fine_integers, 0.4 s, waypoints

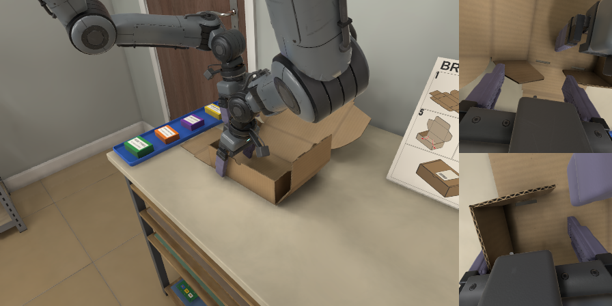R 359 74 17, 5 31 -95, 100 -9 3, 94. L 454 115 92, 1 -14 -99, -99 11 -2, 91. Base. Camera -183 -434 560, 59 57 -57, 65 -76 -8
35930,7365,1710,-21547,-19678,-3777,9384,45358,11547,9162,20388,-22718,1653,9070,0,0,0

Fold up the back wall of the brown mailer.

35885,7027,891,-21496,-19564,-3454,9361,41789,11901,9067,20292,-22633,1417,7615,7,-2,-2
